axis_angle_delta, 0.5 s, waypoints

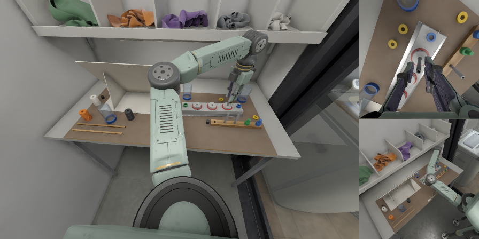R 758 -219 915, 1 1 -100, -87 -50 -1, 24. Base. Head 5 49. Camera 234 6 1305, 66 5 -75, 8 -100 0

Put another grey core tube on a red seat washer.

position: -4.7 -1.1 4.3; rotation: -0.21 0.72 0.66 0.7
base: 0.0 0.0 0.0
